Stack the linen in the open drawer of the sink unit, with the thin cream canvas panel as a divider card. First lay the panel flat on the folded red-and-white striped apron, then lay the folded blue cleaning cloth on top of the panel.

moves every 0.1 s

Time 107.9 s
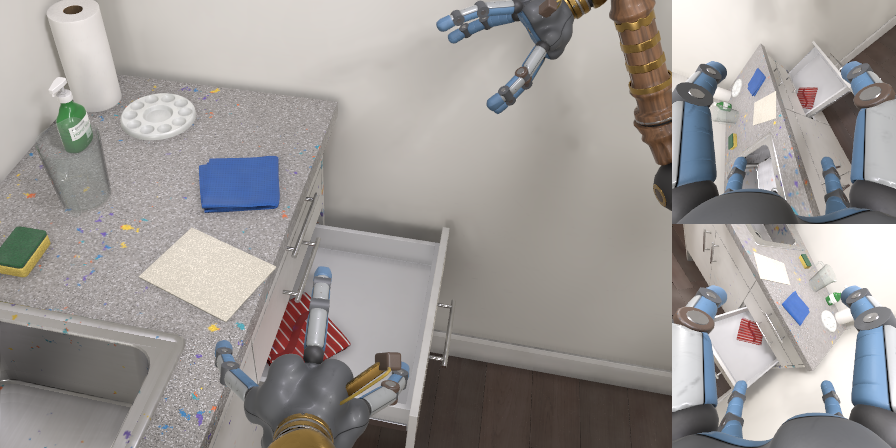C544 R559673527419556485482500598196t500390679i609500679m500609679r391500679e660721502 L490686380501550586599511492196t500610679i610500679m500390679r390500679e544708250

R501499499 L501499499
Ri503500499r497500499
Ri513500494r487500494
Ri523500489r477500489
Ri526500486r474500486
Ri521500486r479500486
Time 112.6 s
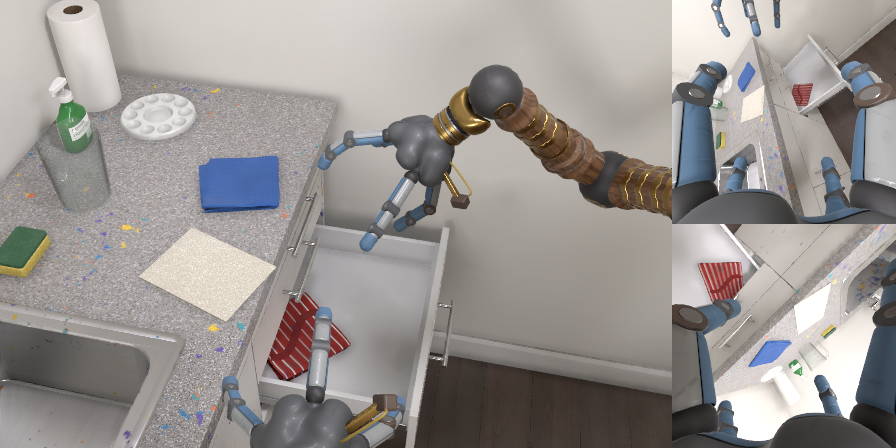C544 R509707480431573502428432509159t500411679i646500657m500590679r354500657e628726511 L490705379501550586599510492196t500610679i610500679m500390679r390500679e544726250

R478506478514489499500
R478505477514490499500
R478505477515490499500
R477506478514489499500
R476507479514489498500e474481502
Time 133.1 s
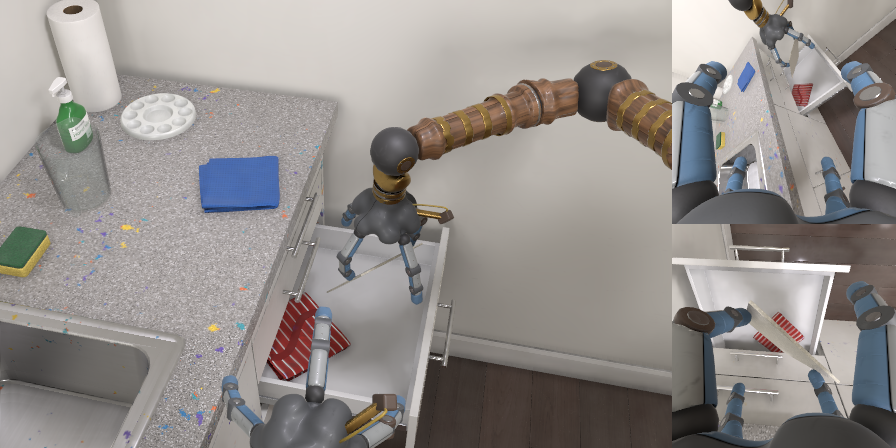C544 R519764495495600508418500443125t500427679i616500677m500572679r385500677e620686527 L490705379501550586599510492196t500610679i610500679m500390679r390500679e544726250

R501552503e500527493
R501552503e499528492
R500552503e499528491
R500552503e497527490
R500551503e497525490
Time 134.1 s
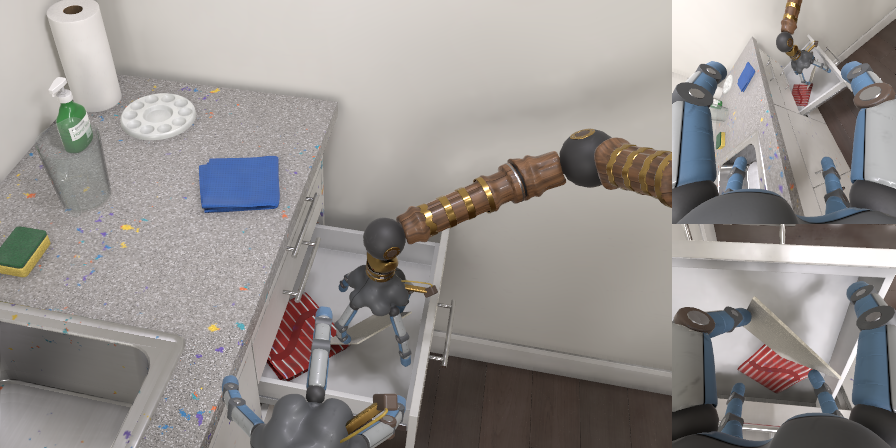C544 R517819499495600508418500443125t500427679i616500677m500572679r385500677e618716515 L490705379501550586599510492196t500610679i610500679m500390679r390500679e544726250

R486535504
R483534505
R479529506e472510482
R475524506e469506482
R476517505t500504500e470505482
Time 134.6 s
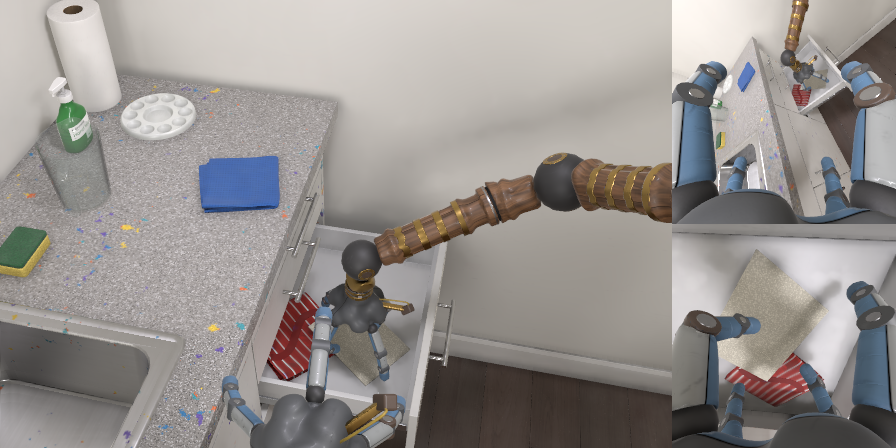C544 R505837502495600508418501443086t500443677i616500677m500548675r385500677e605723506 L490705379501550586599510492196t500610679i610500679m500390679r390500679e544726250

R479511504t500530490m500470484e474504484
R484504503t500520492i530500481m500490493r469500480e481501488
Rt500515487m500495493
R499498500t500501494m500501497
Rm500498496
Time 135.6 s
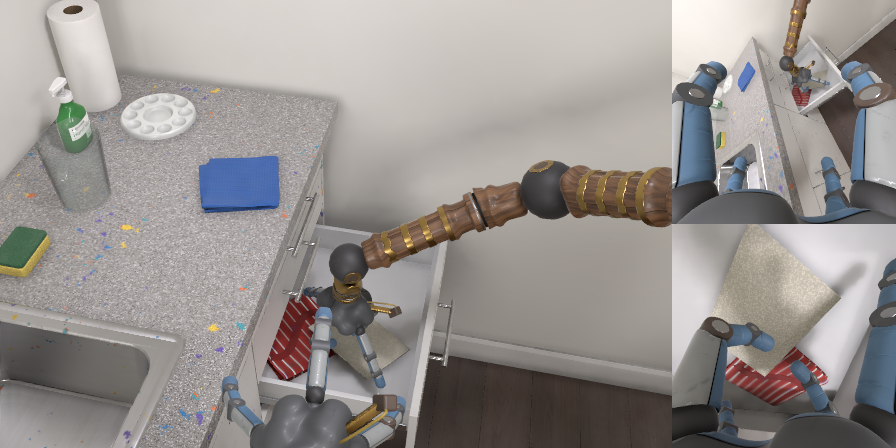C544 R500839503495600508418500443038t500469663i646500658m500527663r354500658e598723501 L490705379501550586599510492196t500610679i610500679m500390679r390500679e544726250

Rm500495500
Rt500505500m500495500
Rt500506500m500495500
Rt500505500m500494500
Rt500505500m500494500
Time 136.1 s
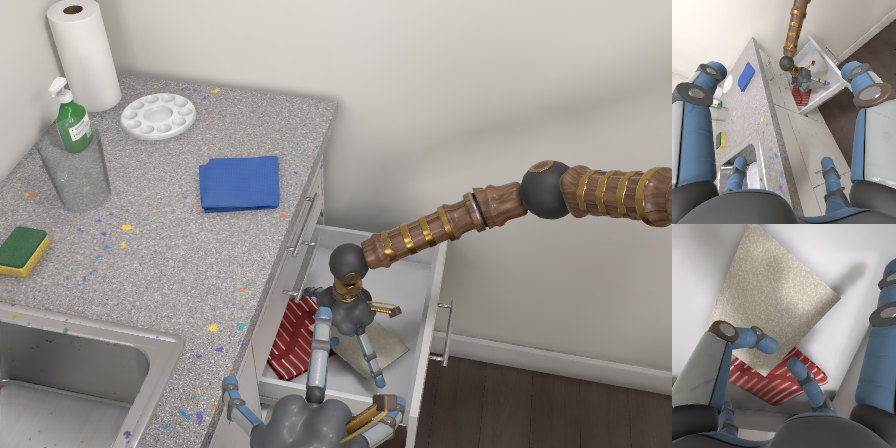C544 R500839503495600508418500443024t500476663i646500658m500519663r354500658e598723501 L490705379501550586599510492196t500610679i610500679m500390679r390500679e544726250

Rt500505500m500494500
Rt500505500m500494500
Rt500505500m500494500
Rt500505500m500494499
Rt500505500m500494499
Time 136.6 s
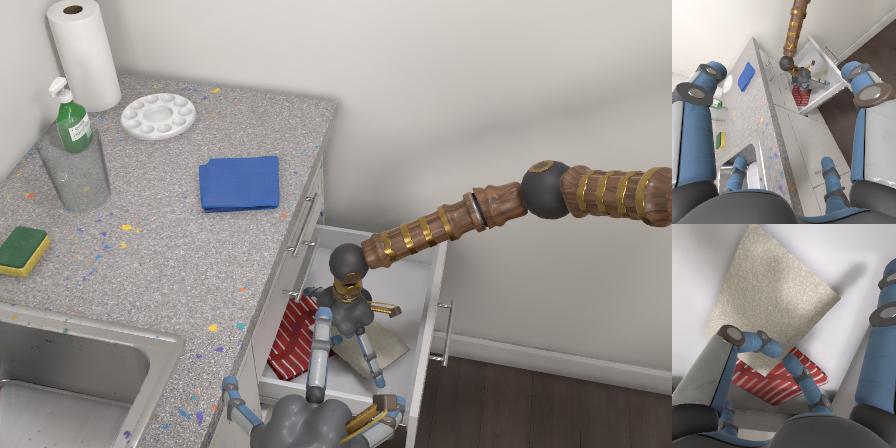C544 R500839503495600508418500443006t500484663i646500658m500510663r354500658e598723502 L490705379501550586599510492196t500610679i610500679m500390679r390500679e544726250

Rt500505499m500495499
Rt500505500
Rt500496500m500510500
Rt500489500m500517501
Rt500489498m500520500
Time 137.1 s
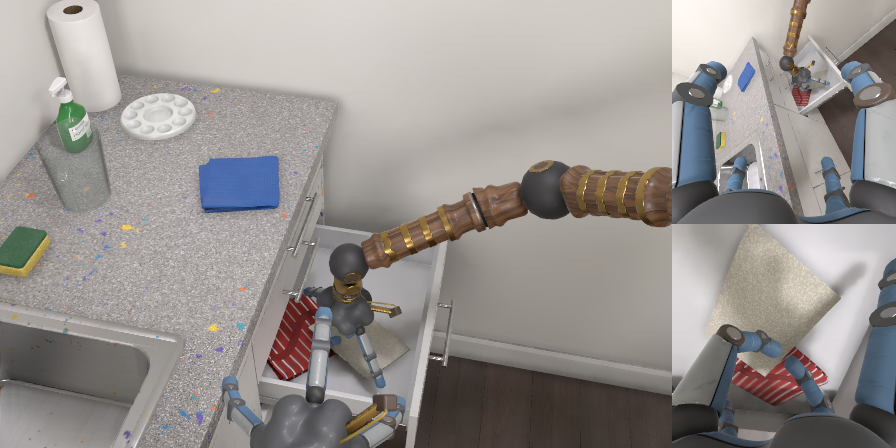C544 R500839503495600508418500443018t500480663i646500658m500518663r354500658e598723502 L490705379501550586599510492196t500610679i610500679m500390679r390500679e544726250

Rt500488499m500514499
Rt500487505m500518508
Rt500481515m500518515
Rt500481515m500517513
Rt500481509m500518507
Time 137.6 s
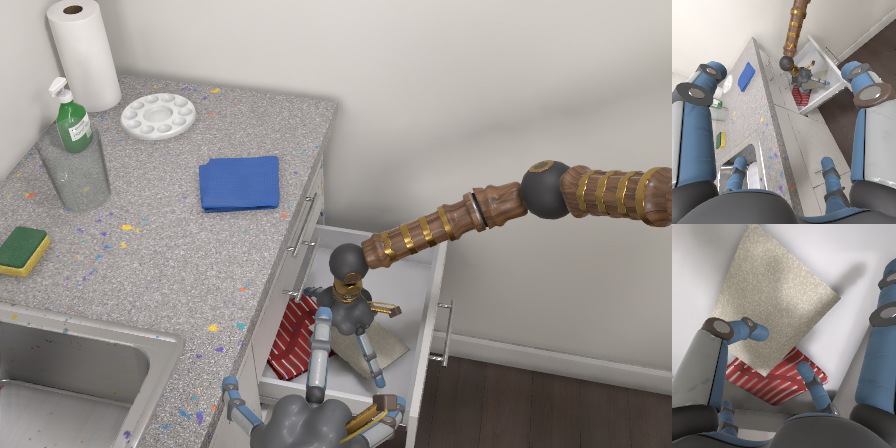C544 R500839503495600508418500443070t500455677i646500658m500545676r354500658e598723501 L490705379501550586599510492196t500610679i610500679m500390679r390500679e544726250

Rt500481504m500519503
Rt500479503m500521502
R501499500t500502500m500498501
R503500502499499500500t500508499m500493500
R506501505497497501500t500504499m500497500
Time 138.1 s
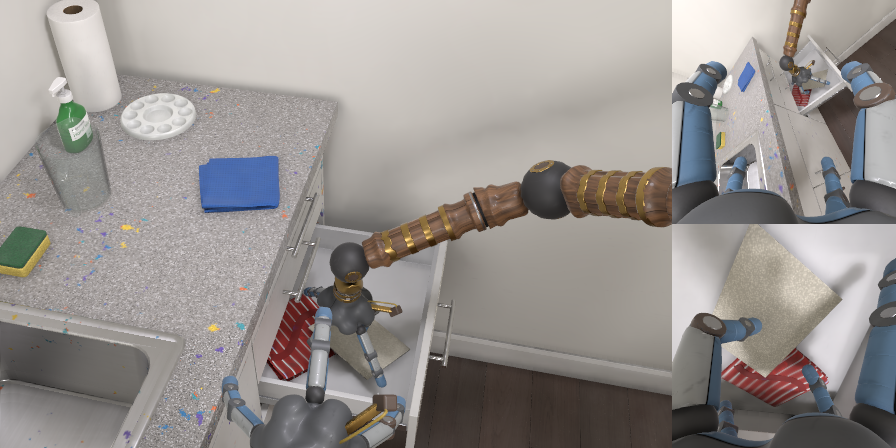C544 R501839504495600507418500442090t500446679i646500658m500555679r354500658e599723502 L490705379501550586599510492196t500610679i610500679m500390679r390500679e544726250

R508501507496496502500t500492499m500508500
R509501507496497502500t500487500m500513500
R508501507496497502500
R508501507496496502500m500505500
R509502508496496501500
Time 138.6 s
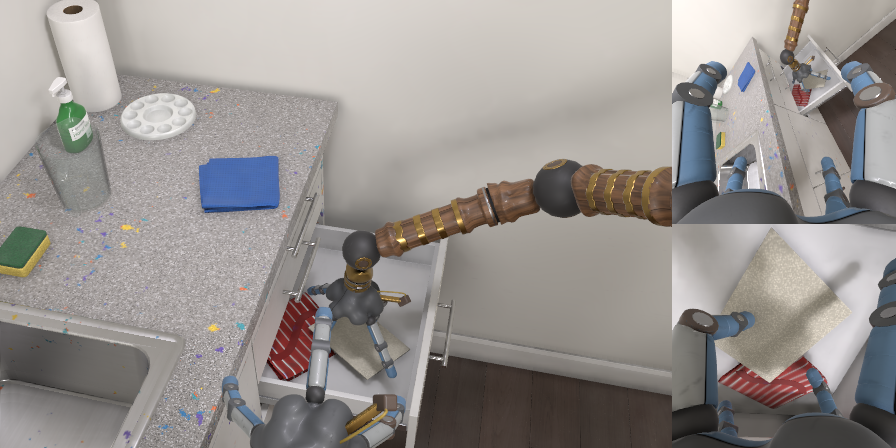C544 R505840508491600499423492437115t500433679i646500658m500567679r354500658e605725504 L490705379501550586599510492196t500610679i610500679m500390679r390500679e544726250

R508502507496496501500
R508502507496496502500
R508501507497497502500
R508502507497497502500
R508503507497497501500
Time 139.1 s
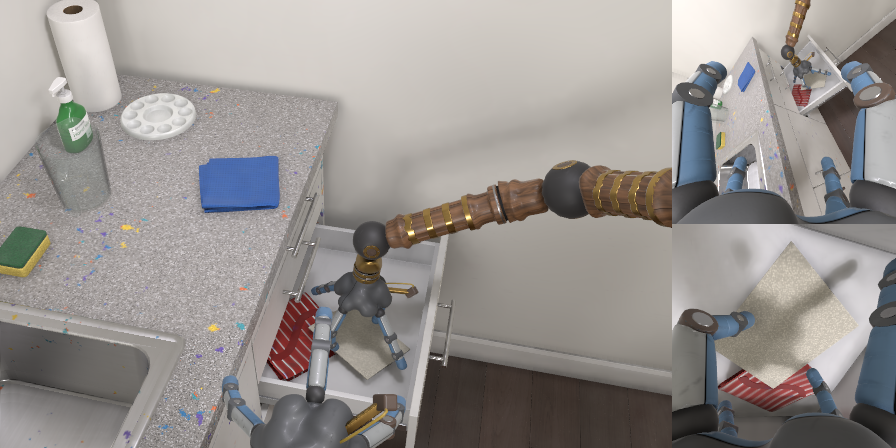C544 R509842512489599491428486432115t500432679i646500658m500567679r354500658e610727505 L490705379501550586599510492196t500610679i610500679m500390679r390500679e544726250

R506504505497498501500
R503503502t500498500m500502500
R502502500499499500500t500493500m500507500
Rm500507500
hold
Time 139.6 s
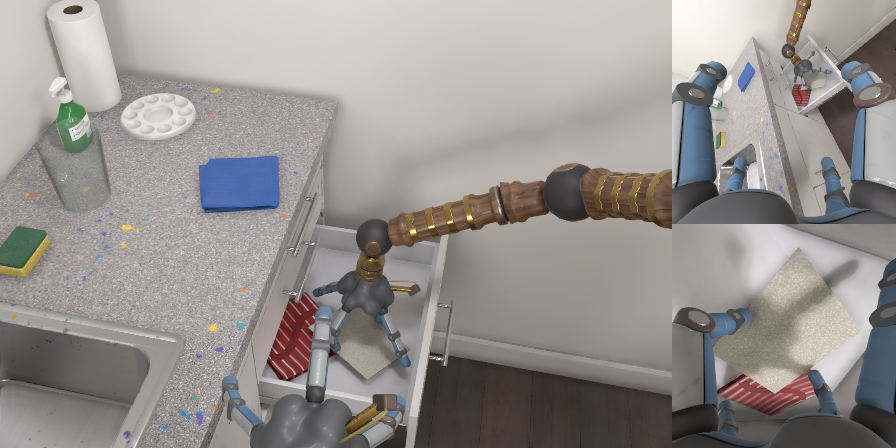C544 R510844513488599488429484431127t500426679i646500658m500573679r354500658e610728505 L490705379501550586599510492196t500610679i610500679m500390679r390500679e544726250

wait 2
Rt500498500m500502500
Rt500492500m500508500
Rt500487500m500513500
Rt500487500m500514500
hold
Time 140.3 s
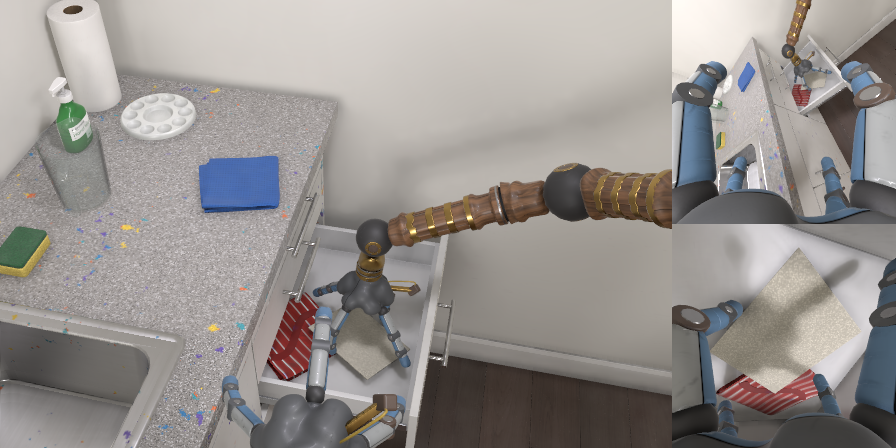C544 R510844513489599488429484431157t500412679i646500658m500588679r354500658e610728505 L490705379501550586599510492196t500610679i610500679m500390679r390500679e544726250

hold
hold
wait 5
R499498499
hold
hold
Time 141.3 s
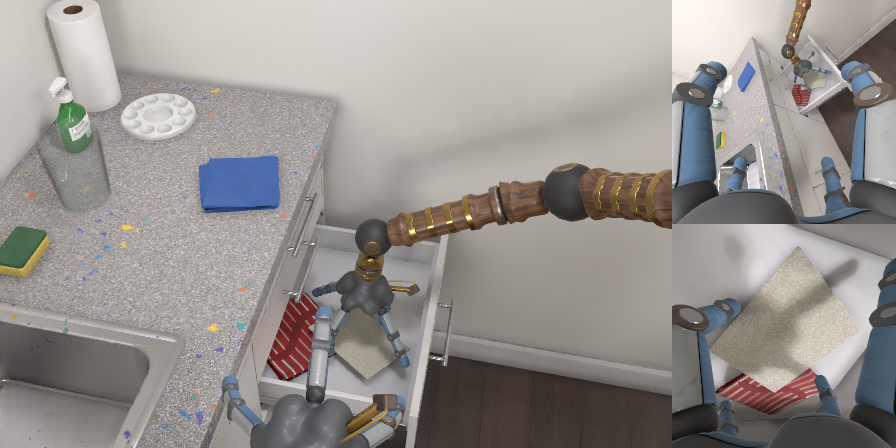C544 R509843513489599488429484431161t500410679i646500658m500590679r354500658e610728504 L490705379501550586599510492196t500610679i610500679m500390679r390500679e544726250

hold
R501500499
R501502499
R500504499
R500505500
R501505500
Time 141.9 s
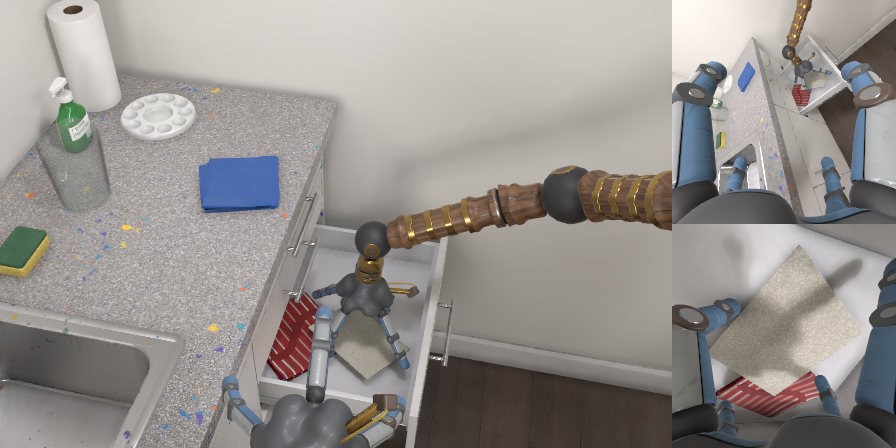C544 R509846513489599488429484431161t500410679i646500658m500590679r354500658e609728503 L490705379501550586599510492196t500610679i610500679m500390679r390500679e544726250

R501504500
R501504500e493499498
R501499499e496500498
R500498499e499503497
hold
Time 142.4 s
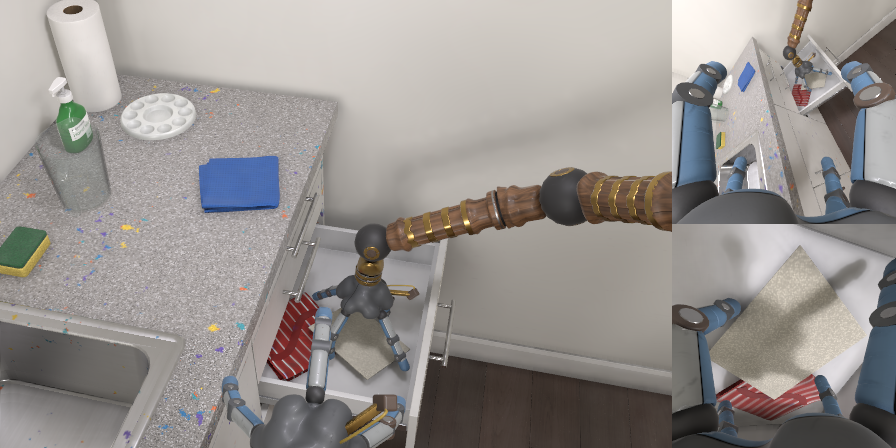C544 R509847513489599489429484431161t500410679i646500658m500590679r354500658e609729503 L490705379501550586599510492196t500610679i610500679m500390679r390500679e544726250

hold
hold
hold
R501499500500500501500t500501500m500499500
R501500500t500505500m500498500
R501500499500500501500t500507500m500496500
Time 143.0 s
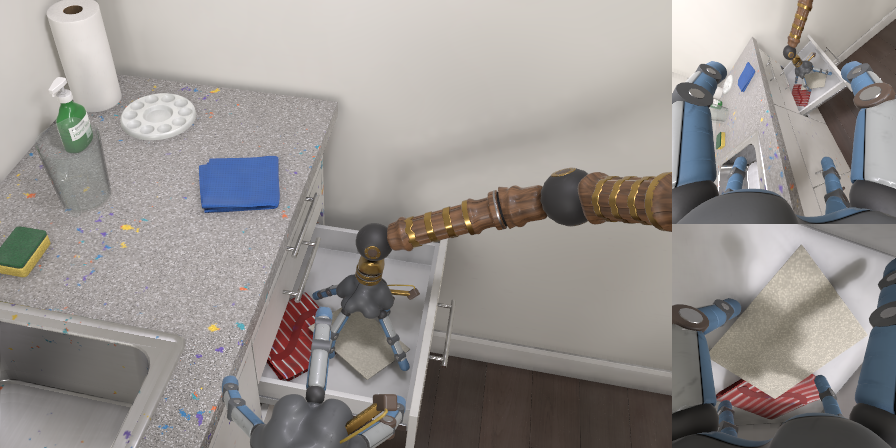C544 R510847513488599489429484432159t500411679i646500658m500590679r354500658e609729503 L490705379501550586599510492196t500610679i610500679m500390679r390500679e544726250

Rt500505500m500495500
Rm500495500
Rm500495500
Rt500502500m500495500
Rt500498500m500495500
Rm500495500
Rm500495500
Rm500495500
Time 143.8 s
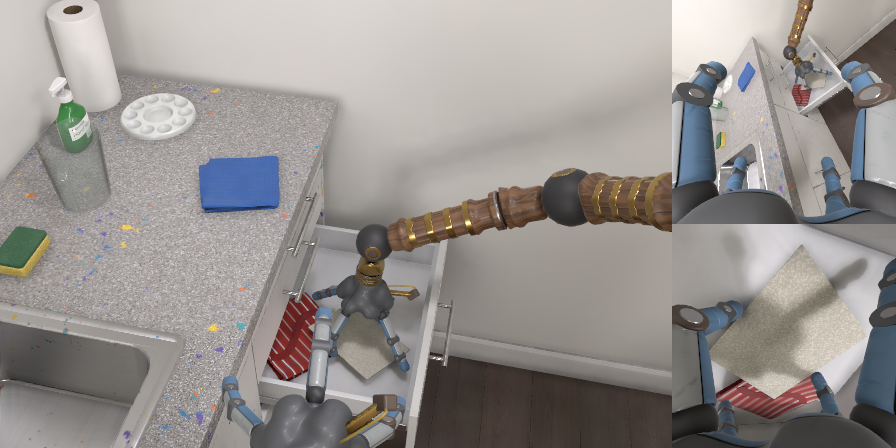C544 R509847513488599489429483431146t500413679i646500658m500579679r354500658e609729503 L490705379501550586599510492196t500610679i610500679m500390679r390500679e544726250

Rt500506500i499500500m500495500r501500501
Rt500509500i497500502m500493500r504500504
Rt500510500i494500505m500492500r506500505
Rt500508500m500491500
Ri495500504r503500503
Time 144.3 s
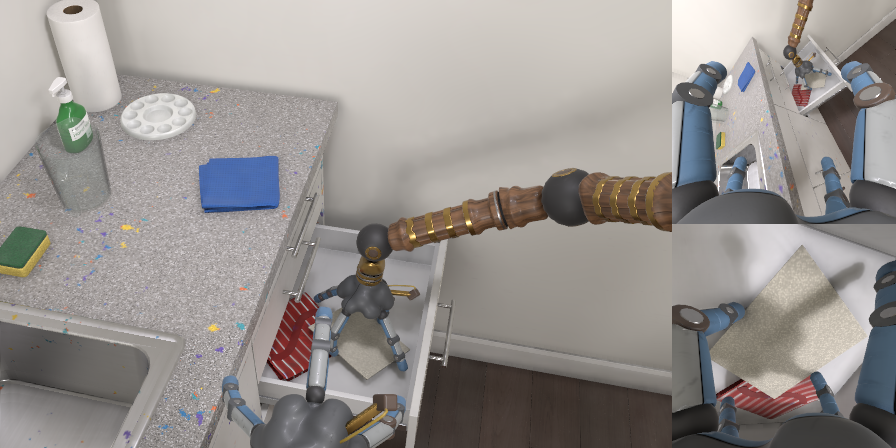C544 R510847513488599489429483432142t500416679i640500662m500578679r360500663e610729503 L490705379501550586599510492196t500610679i610500679m500390679r390500679e544726250

Ri495500504r504500503
Ri496500503
hold
Ri498500501r502500502
hold
hold
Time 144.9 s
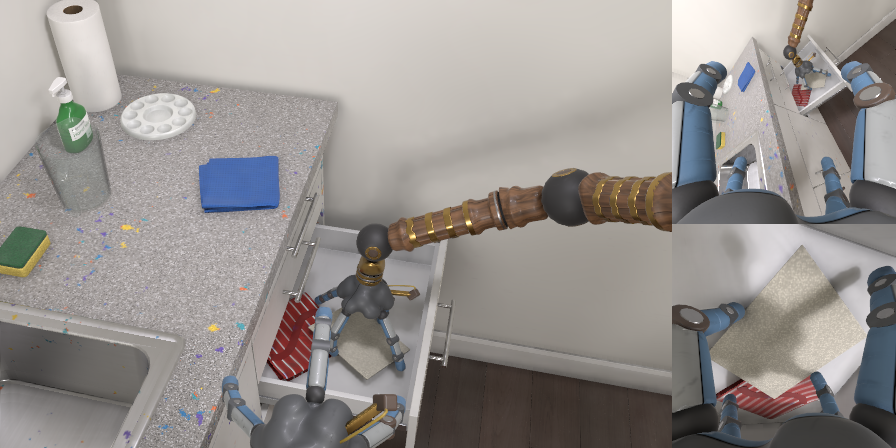C544 R510847513488599489429483432142t500416679i634500666m500578679r364500666e610729503 L490705379501550586599510492196t500610679i610500679m500390679r390500679e544726250

Rr497500497
hold
hold
hold
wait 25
R500498499500501500500
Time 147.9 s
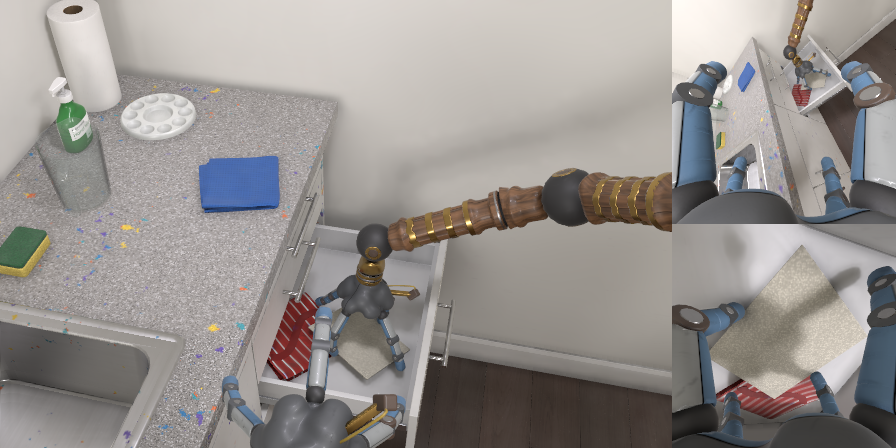C544 R509847513488599489429483432142t500416679i634500666m500578679r366500668e610729503 L490705379501550586599510492196t500610679i610500679m500390679r390500679e544726250

R500497499501502499500
R499496499501502498500t500507501m500490500
R500496499502503498500t500506500m500491499
R499494499503504498500t500506500m500492499
R499493499503504497500t500507500i499500501m500492500r495500496
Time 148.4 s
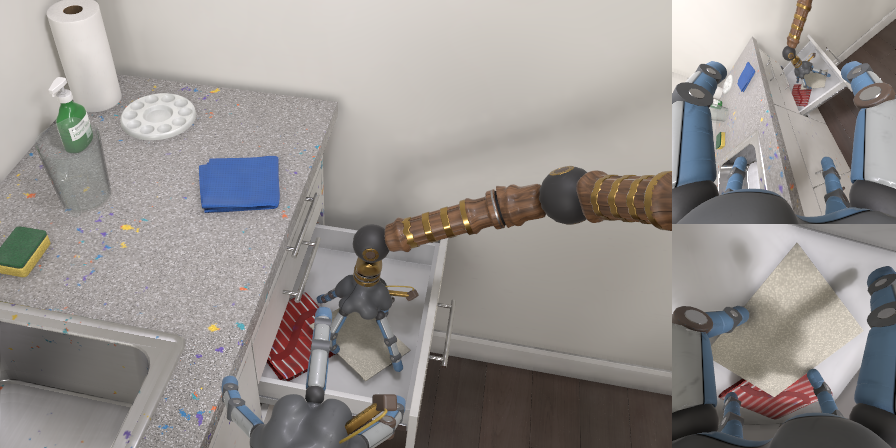C544 R509845513490599492425488435123t500425679i634500666m500568678r366500668e608728503 L490705379501550586599510492196t500610679i610500679m500390679r390500679e544726250

R496493499503504496500t500509500i498500502m500490500
R493494498503505496500t500509499i496500503m500489499r496500497
R491496498502504497500t500510499i495500503m500488498r497500498
Rt500502500i513500490m500499501r488500490
R499498499t500504501m500498502
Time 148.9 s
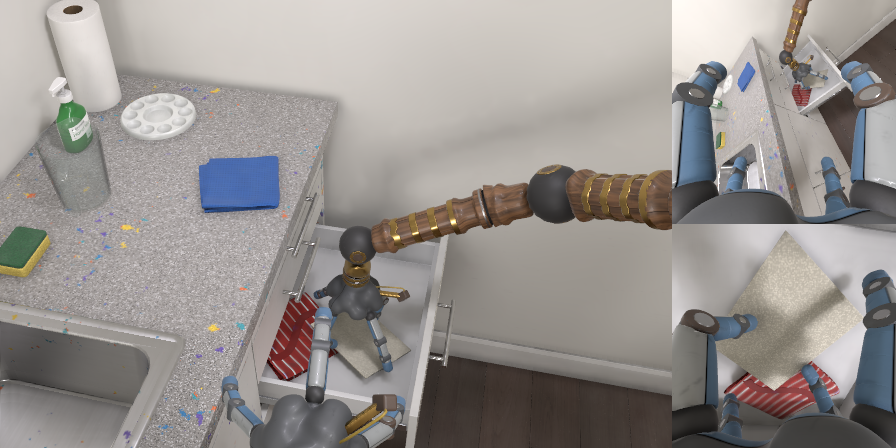C544 R506843512496600497420494440098t500437678i634500667m500554677r362500665e602726502 L490705379501550586599510492196t500610679i610500679m500390679r390500679e544726250

Rt500504501m500498502
Ri504500496m500495500
Rt500505500m500494500
Rt500506500m500494500r499500499
Rt500506500m500494500
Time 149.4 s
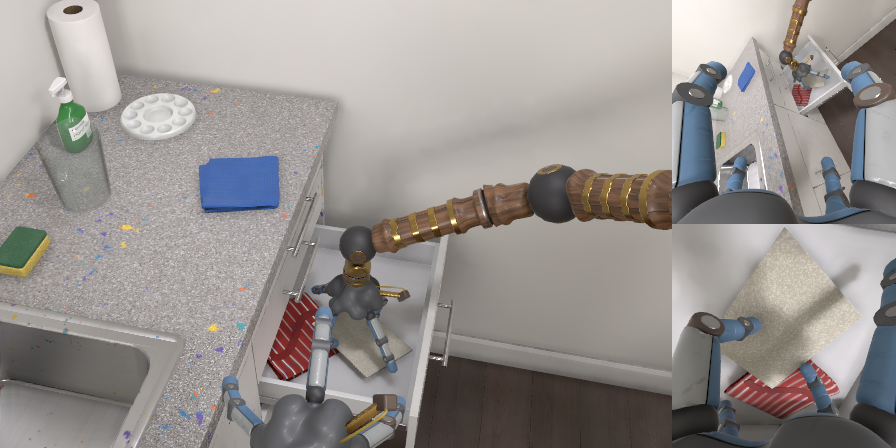C544 R506843512495600497420494440086t500444679i645500658m500550679r355500658e602726502 L490705379501550586599510492196t500610679i610500679m500390679r390500679e544726250

Rt500506500m500494498
Rt500506500m500494495
Rt500506500m500495495
Rt500506498m500496493
Rt500506495m500496493
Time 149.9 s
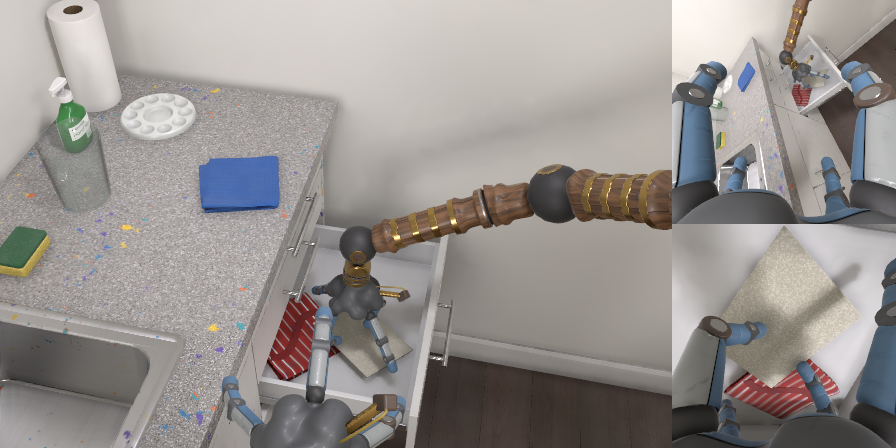C544 R506843512495600497420494440067t500454679i646500657m500541673r355500659e602726502 L490705379501550586599510492196t500610679i610500679m500390679r390500679e544726250

Rt500505494m500496493
Rt500505493m500495493
Rt500504494m500495495
Rt500505493m500495497
Rt500504494m500495499
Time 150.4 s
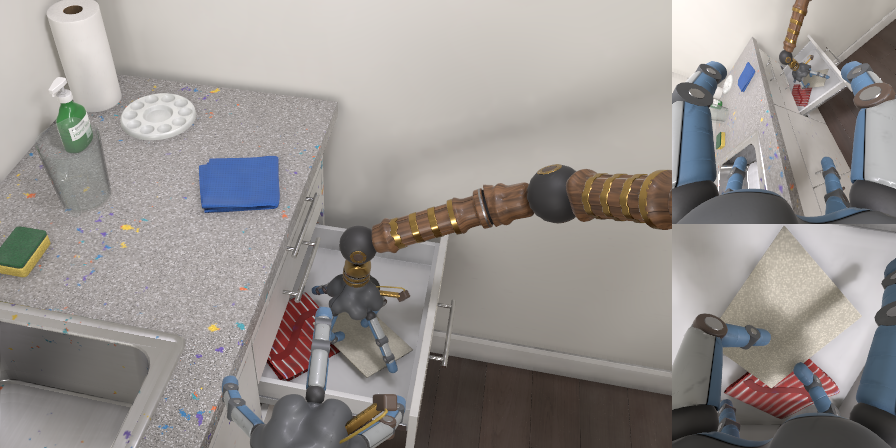C544 R506843512495600497420494440051t500463668i646500657m500533663r356500659e602726502 L490705379501550586599510492196t500610679i610500679m500390679r390500679e544726250

Rt500503495m500495499
Rt500503497m500495500
Rt500503499m500495500
Rt500503500m500495500
Rt500503500m500495500
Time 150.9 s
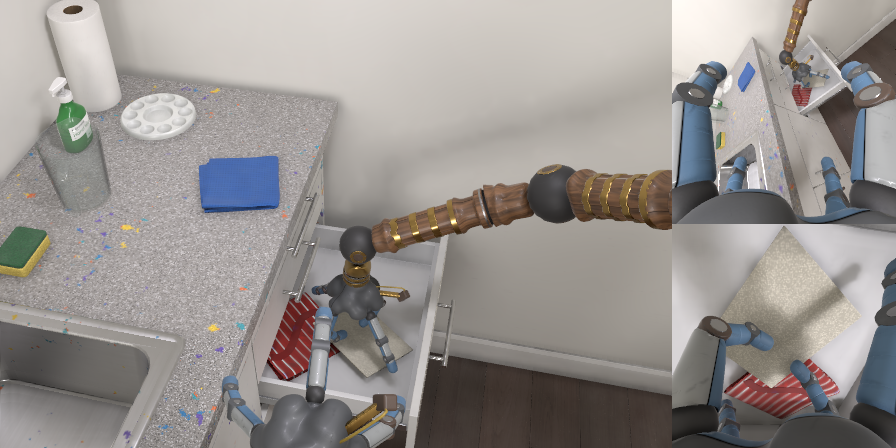C544 R506843512495600497420494440038t500468663i646500657m500526663r356500659e602726502 L490705379501550586599510492196t500610679i610500679m500390679r390500679e544726250

Rt500503500m500495500
Rt500504500m500495500
Rt500505500m500495500
Rt500505500m500495500
Rt500505500m500495500
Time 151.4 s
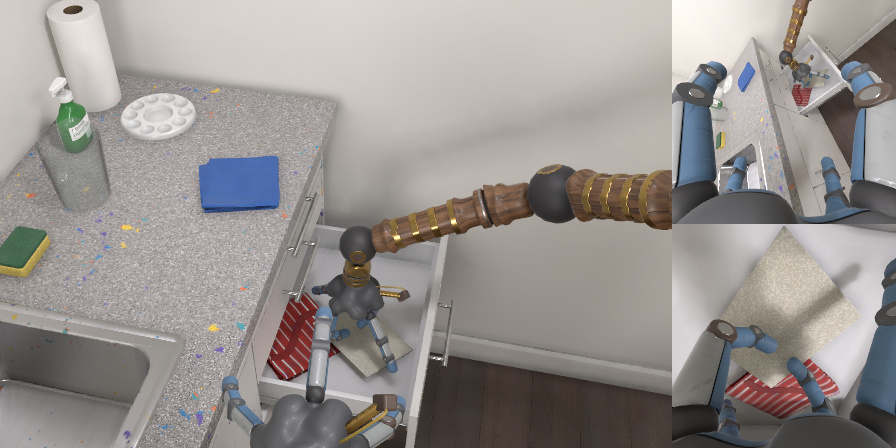C544 R506843512495600497420494440024t500475663i646500657m500518663r356500659e602726502 L490705379501550586599510492196t500610679i610500679m500390679r390500679e544726250

Rt500505500m500495500
Rt500505500m500494500
Rt500505500m500494500
Rt500505500m500494500
Rt500505500m500494499
